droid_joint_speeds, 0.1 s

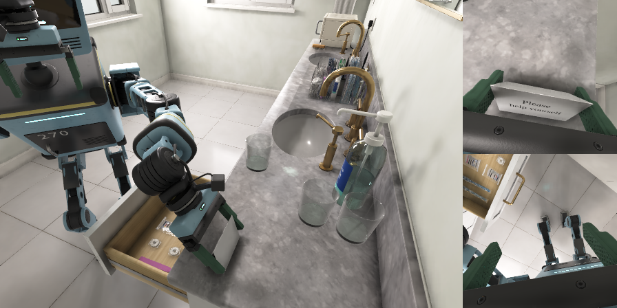R joints 169 -8 -80 54 -55 115 -106, 424 80 454, 0 0 -100, 0 -100 0, 110. L joints 135 18 -92 35 56 -78 64, 810 364 221, 47 48 -74, 70 -71 -1, 94. Torso joints 248. Camera 1072 252 674, -73 32 -61, 39 92 2

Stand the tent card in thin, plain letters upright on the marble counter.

[0.00, 0.00, 0.00, 0.00, 0.00, 0.00, 0.00, 0.00, 0.00, 0.00, 0.01, 0.00, -0.01, 0.00, 0.00, 0.15, 0.000]
